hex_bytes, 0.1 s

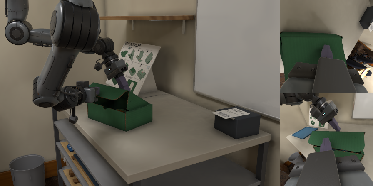R -170 275 1084, 35 12 93, 94 0 -35, 0. L -60 302 1191, 44 86 -24, 59 -48 -64, 0. Base. Camera 422, 0 25 97, 100 1 0

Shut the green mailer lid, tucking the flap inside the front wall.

7CA814845800800800FFF7FB806800800800800FFF800800800
